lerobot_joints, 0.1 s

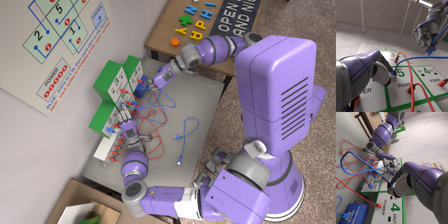R joints 94 48 -67 111 77 -44 -45, 547 -43 284, 62 15 -77, -7 99 14, 1, tips 16 37 124, 18 61 125, 6 45 62, -10 43 55. L joints 90 37 -116 77 -91 -86 166, 599 108 245, 85 -52 9, 9 -3 -100, 0, tips 16 -37 124, 17 -58 127, 7 -45 63, -10 -43 56. Torso joints 442. Base. Camera 225 269 1094, 22 -28 -93, -81 -59 -1
{"right_j1.pos": 93.8, "right_j2.pos": 48.0, "right_j3.pos": -67.0, "right_j4.pos": 111.4, "right_j5.pos": 77.3, "right_j6.pos": -43.7, "right_j7.pos": -44.9, "right_grip.pos": 1, "right_thumb_x.pos": 15.9, "right_thumb_y.pos": 36.8, "right_thumb_z.pos": 124.0, "right_index_x.pos": 17.7, "right_index_y.pos": 60.7, "right_index_z.pos": 125.4, "right_middle_x.pos": 6.4, "right_middle_y.pos": 44.9, "right_middle_z.pos": 62.4, "right_ring_x.pos": -9.9, "right_ring_y.pos": 43.2, "right_ring_z.pos": 55.3, "left_j1.pos": 90.3, "left_j2.pos": 36.9, "left_j3.pos": -116.0, "left_j4.pos": 76.6, "left_j5.pos": -91.0, "left_j6.pos": -86.4, "left_j7.pos": 165.8, "left_grip.pos": 0, "left_thumb_x.pos": 16.4, "left_thumb_y.pos": -37.3, "left_thumb_z.pos": 123.8, "left_index_x.pos": 16.7, "left_index_y.pos": -58.3, "left_index_z.pos": 126.5, "left_middle_x.pos": 6.8, "left_middle_y.pos": -45.1, "left_middle_z.pos": 63.1, "left_ring_x.pos": -10.0, "left_ring_y.pos": -42.8, "left_ring_z.pos": 56.2, "t1.pos": 442.3, "forward.pos": 0.0, "left.pos": 0.0, "turn_left.pos": 0.0}

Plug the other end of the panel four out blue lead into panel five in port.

{"right_j1.pos": 93.8, "right_j2.pos": 48.0, "right_j3.pos": -67.0, "right_j4.pos": 111.6, "right_j5.pos": 77.3, "right_j6.pos": -43.7, "right_j7.pos": -44.8, "right_grip.pos": 0, "right_thumb_x.pos": 19.2, "right_thumb_y.pos": 56.9, "right_thumb_z.pos": 115.9, "right_index_x.pos": 18.7, "right_index_y.pos": 40.9, "right_index_z.pos": 117.6, "right_middle_x.pos": 6.4, "right_middle_y.pos": 45.0, "right_middle_z.pos": 62.8, "right_ring_x.pos": -9.9, "right_ring_y.pos": 43.2, "right_ring_z.pos": 55.2, "left_j1.pos": 90.7, "left_j2.pos": 38.2, "left_j3.pos": -115.8, "left_j4.pos": 79.8, "left_j5.pos": -90.2, "left_j6.pos": -85.3, "left_j7.pos": 164.3, "left_grip.pos": 0, "left_thumb_x.pos": 18.3, "left_thumb_y.pos": -67.8, "left_thumb_z.pos": 109.0, "left_index_x.pos": 22.2, "left_index_y.pos": -24.2, "left_index_z.pos": 108.9, "left_middle_x.pos": 6.8, "left_middle_y.pos": -45.0, "left_middle_z.pos": 63.2, "left_ring_x.pos": -9.9, "left_ring_y.pos": -42.4, "left_ring_z.pos": 55.4, "t1.pos": 442.3, "forward.pos": 0.4, "left.pos": 0.0, "turn_left.pos": 0.0}
